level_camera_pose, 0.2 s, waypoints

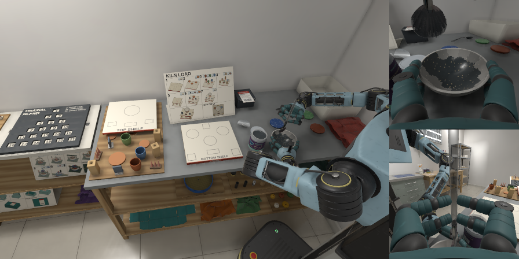R 463 700 763, -68 -1 -73, -73 0 68, 4, tips 19 -10 108, 19 10 108, -19 10 108, -19 -10 108. L 499 867 752, 22 21 95, 97 0 -22, 112, tips 19 66 131, 19 -67 131, -19 -66 131, -19 66 131. Base. Camera 918, 1 72 70, 100 -2 0
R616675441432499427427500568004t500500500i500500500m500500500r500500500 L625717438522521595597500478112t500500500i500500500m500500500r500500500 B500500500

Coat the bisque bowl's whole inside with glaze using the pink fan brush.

R623684441438499422422500562000t500506496i500491493m500492495r500509494 Lt499500500i500501501m500499500r500501500
